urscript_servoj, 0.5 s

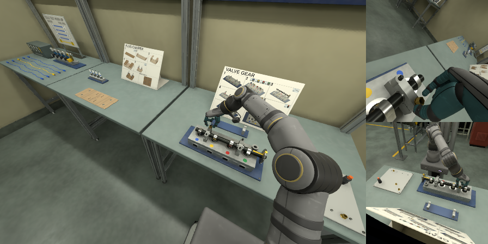R joints -6 40 30 66 17 67 -76, 480 303 110, 0 -1 -100, -17 99 -1, 11, tips 13 23 104, 13 56 105, 5 36 61. Torso joints 451. Base. Camera 11 199 596, 61 34 -71, 49 -87 0
servoj([-0.1110, 0.6897, 0.5218, 1.1479, 0.2950, 1.1709, -1.3335])
rq_move(222)
set_thumb([0.013, 0.023, 0.104])
set_index([0.013, 0.056, 0.105])
set_middle([0.005, 0.036, 0.061])
set_torso([0.451])
set_base([0.000, 0.000, 0.0000])

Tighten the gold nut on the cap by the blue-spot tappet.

servoj([-0.1731, 0.8977, 0.5602, 0.8179, 0.2208, 1.4904, -1.5445])
rq_move(247)
set_thumb([0.012, 0.027, 0.104])
set_index([0.013, 0.050, 0.106])
set_middle([0.005, 0.036, 0.062])
set_base([0.000, 0.000, -0.0001])
